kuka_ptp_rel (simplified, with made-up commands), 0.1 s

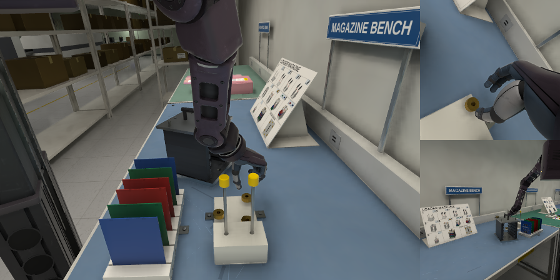R joints 50 53 -122 86 -23 -36 128, 384 -287 63, 1 0 -100, 100 0 1, 36, tips 12 15 105, 20 64 105, 5 64 105, -8 34 56, -19 34 49. Torso joints 929. Base. Camera 78 -677 415, 43 80 -43, 87 -49 -6

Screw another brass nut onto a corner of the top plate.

PTP_REL {A1 -2.02, A2 -1.56, A3 1.24, A4 -3.33, A5 -1.62, A6 1.05, A7 1.61}
GRIP(36.8)
